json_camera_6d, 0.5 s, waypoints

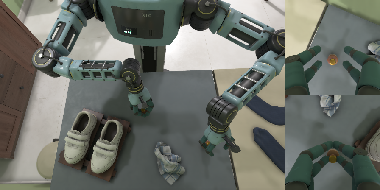R 8 72 712, 23 71 67, -92 39 -10, 0, tips 19 -6 130, 19 7 130, -19 16 131, -19 -14 131. L 288 202 641, 22 71 67, -92 39 -11, 46, tips 18 31 131, 19 -31 131, -19 -31 131, -19 31 132. Base. Camera 795, -6 -39 -92
{"right": {"position": [0.008, 0.072, 0.712], "rotation": [0.330, 0.591, -0.736, -0.916, 0.388, -0.099], "gripper": 0.000, "thumb": [0.019, -0.006, 0.130], "index": [0.019, 0.007, 0.130], "middle": [-0.019, 0.016, 0.131], "ring": [-0.019, -0.014, 0.131]}, "left": {"position": [0.288, 0.202, 0.641], "rotation": [0.336, 0.590, -0.734, -0.916, 0.386, -0.109], "gripper": 0.046, "thumb": [0.018, 0.031, 0.131], "index": [0.019, -0.031, 0.131], "middle": [-0.019, -0.031, 0.131], "ring": [-0.019, 0.031, 0.132]}, "base": [0.000, 0.000, 0.000]}

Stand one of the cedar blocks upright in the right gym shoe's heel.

{"right": {"position": [-0.071, 0.047, 0.629], "rotation": [0.178, 0.661, -0.729, -0.972, 0.233, -0.026], "gripper": 0.000, "thumb": [0.019, -0.004, 0.130], "index": [0.019, 0.004, 0.129], "middle": [-0.019, 0.011, 0.129], "ring": [-0.019, -0.010, 0.129]}, "left": {"position": [0.288, 0.202, 0.642], "rotation": [0.336, 0.589, -0.735, -0.916, 0.386, -0.110], "gripper": 0.046, "thumb": [0.018, 0.031, 0.131], "index": [0.019, -0.031, 0.131], "middle": [-0.019, -0.031, 0.131], "ring": [-0.019, 0.031, 0.132]}, "base": [0.000, 0.000, 0.000]}
